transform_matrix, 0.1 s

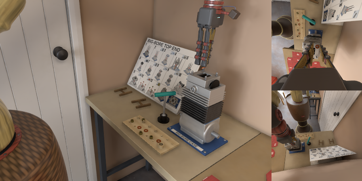R 723 -226 304, -7 1 -100, 98 -16 -7, 24. Base. Camera -58 -507 562, 71 54 -44, 61 -79 0
matrix: 0.164 0.984 -0.068 0.723 0.986 -0.164 0.008 -0.226 -0.003 -0.068 -0.998 0.304; gripper: 0.024
base: 0.000 0.000 0.000

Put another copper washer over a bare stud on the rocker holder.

matrix: -0.045 0.997 -0.069 0.723 0.999 0.044 -0.006 -0.227 -0.003 -0.069 -0.998 0.306
